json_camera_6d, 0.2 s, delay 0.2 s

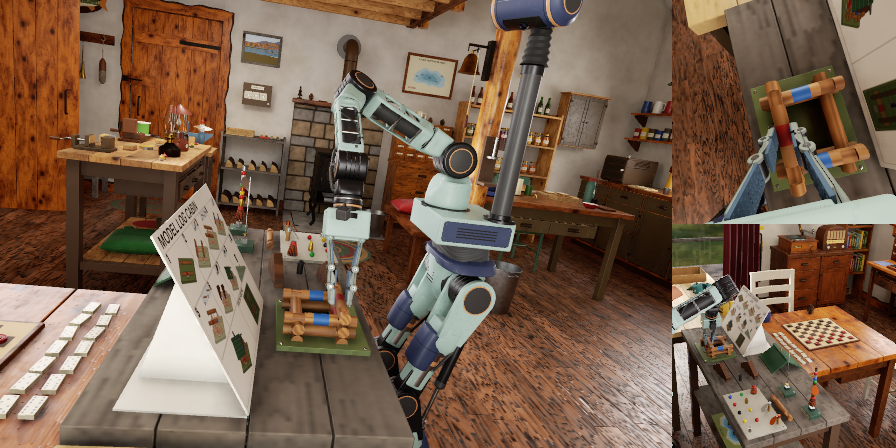R 9 152 1004, -8 99 -9, -98 -10 -15, 22. Base. Camera 457, 14 -96 -23
{"arm": {"position": [0.009, 0.152, 1.004], "rotation": [0.153, -0.077, -0.985, -0.985, -0.095, -0.145], "gripper": 0.022}, "base": [0.000, 0.000, 0.000]}

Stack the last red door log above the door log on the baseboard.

{"arm": {"position": [0.009, 0.155, 1.004], "rotation": [0.153, -0.078, -0.985, -0.985, -0.096, -0.146], "gripper": 0.000}, "base": [0.000, 0.000, 0.000]}
